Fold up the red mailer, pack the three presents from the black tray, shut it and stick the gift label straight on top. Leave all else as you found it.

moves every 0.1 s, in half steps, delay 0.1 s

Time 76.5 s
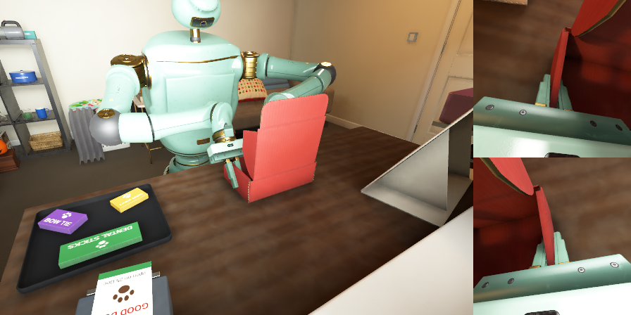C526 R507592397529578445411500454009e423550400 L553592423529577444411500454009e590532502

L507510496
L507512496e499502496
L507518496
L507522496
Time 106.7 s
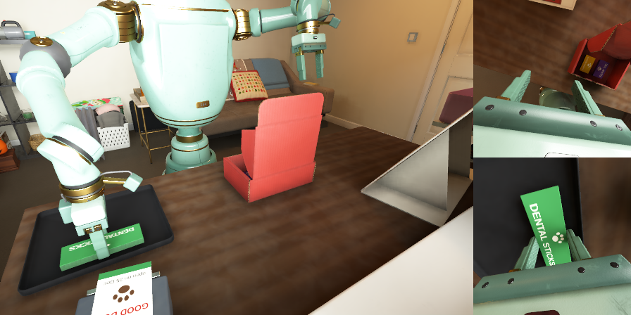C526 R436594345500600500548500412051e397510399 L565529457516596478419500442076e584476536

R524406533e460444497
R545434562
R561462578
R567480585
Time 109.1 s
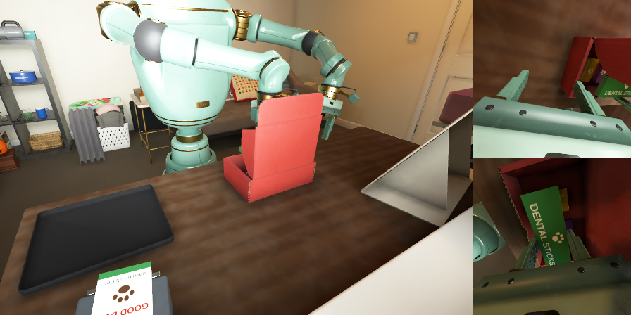C526 R528571417499600501547501412051e456500411 L568575438478596481414472457083e580504520

R499498496
R498498498500502498500
hold
hold
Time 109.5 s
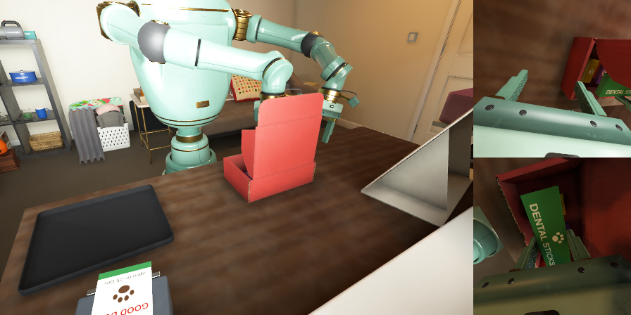C526 R529571416500600500547500412051e457501412 L567576438478596481414472457086e579506519

hold
hold
hold
R497538503 L500498500
R493574506
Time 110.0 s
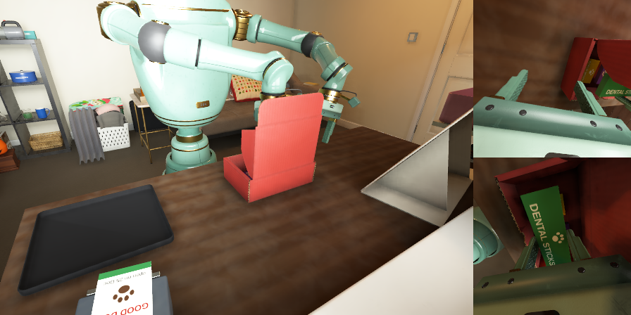C526 R529572416500600500547500412051e457501412 L568576438478596481414472457086e579506519

R495584507
R498570502
R498548502
R498528500500500500513
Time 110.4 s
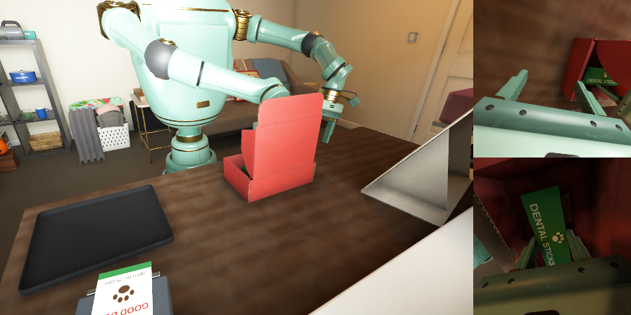C526 R528588417500600500547500411051e459511416 L568576438478596481414472457086e579506519

R498512502500500500500
hold
hold
hold
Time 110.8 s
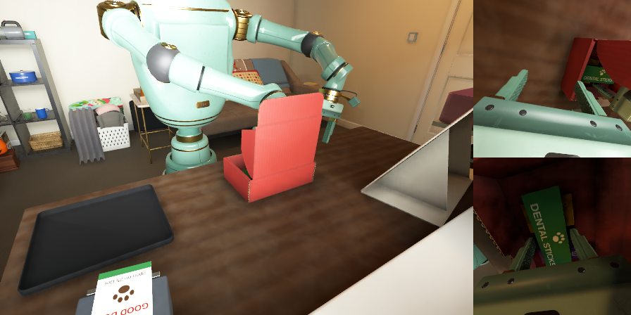C526 R528591417500600500547500412064e459513417 L568576438478596481414472457086e579505519

hold
R500456500
R500414502e489444472
R500394502502500498500e487432468
R498394502503500495500
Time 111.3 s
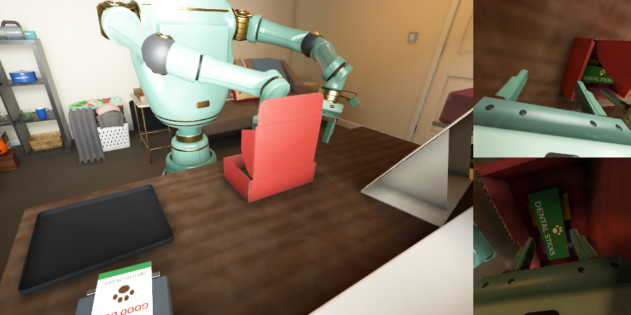C526 R528579417501600500547500412064e458507414 L568576438478596481414472457086e579506519

R500394498505500493500
R500396498508500488497
R502396500511500483497
R500396498511500483500 L496502499
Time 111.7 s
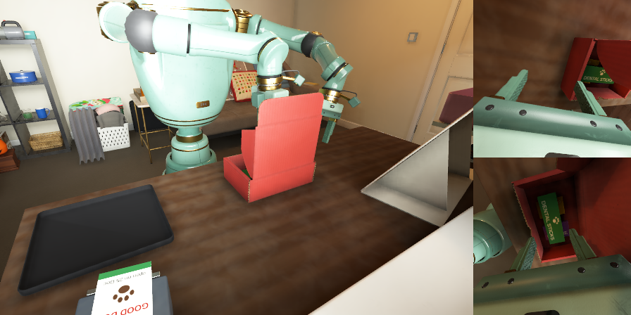C526 R528557417508600504547499412061e453495408 L568576438478596481414472457086e579505519

R500394498510500481500 L476518495500498500500
R502394498512500481500 L461534492
R505398493512500481500 L468534493
R510404481511500483500 L485526495
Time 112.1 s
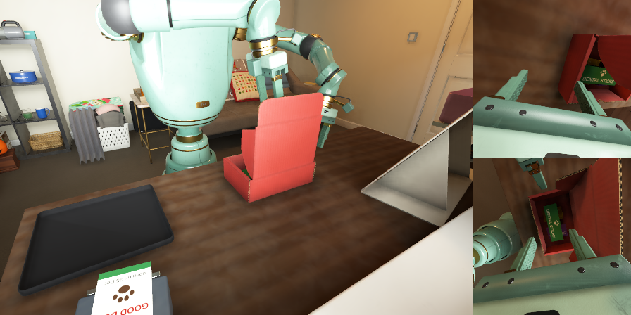C526 R528535416522597511547500412061e444486403 L562581436478596481415471456086e578508517

R523432456509500488500 L496520501
R537462430509500494500 L500518502
R545488418506500499500 L502520500
R545504418 L502522500
